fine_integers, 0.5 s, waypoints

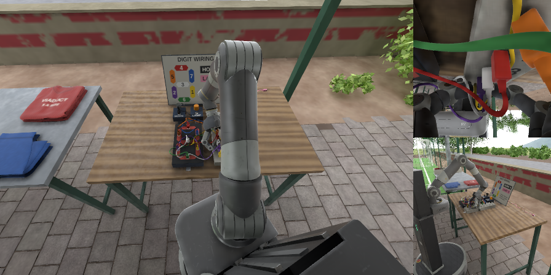R 393 -135 857, -68 10 -72, -18 -98 3, 25, tips 0 -26 159, 30 125 157, 0 23 159, -30 121 160. Base. Head -26 53. Camera 7 125 1558, 54 -26 -80, -44 -90 0
39304,-13539,85701,-28671,2835,11575,2492,0,-2558,15881,3034,12463,15711,0,2264,15902,-3034,12129,16006,0,0,0,-4504,9215

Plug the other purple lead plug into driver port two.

39897,-13114,94145,-28608,2830,11662,3112,0,-2571,15812,3034,12442,15739,0,2765,16100,-3034,12601,15564,1,0,-1,-4497,9213
